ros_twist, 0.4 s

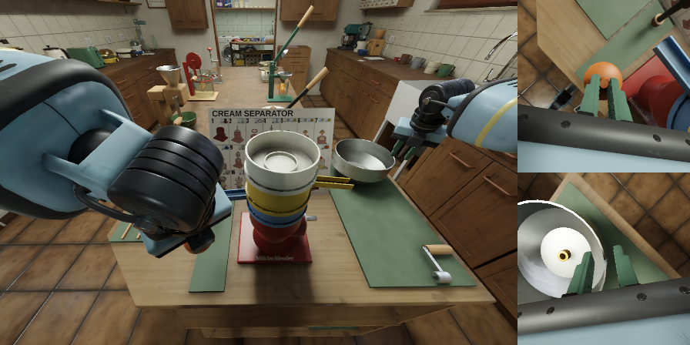R 682 -480 946, 21 -15 -96, -56 -83 1, 28. L 373 118 987, 27 22 -94, 61 -79 -1, 13. Base. Head 0 42. Camera 208 0 1288, 74 0 -67, 0 -100 0

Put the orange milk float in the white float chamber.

right_twist: {linear: {x: 0.000, y: 0.000, z: 0.000}, angular: {x: 0.00, y: 0.00, z: 0.00}}
right_gripper: {position: 0.028}
left_twist: {linear: {x: 0.008, y: -0.012, z: 0.225}, angular: {x: 0.00, y: 0.02, z: -0.43}}
left_gripper: {position: 0.009}
cmd_vel: {linear: {x: 0.000, y: 0.000}, angular: {z: 0.000}}
head: {pan: 0.00, tilt: 0.00}
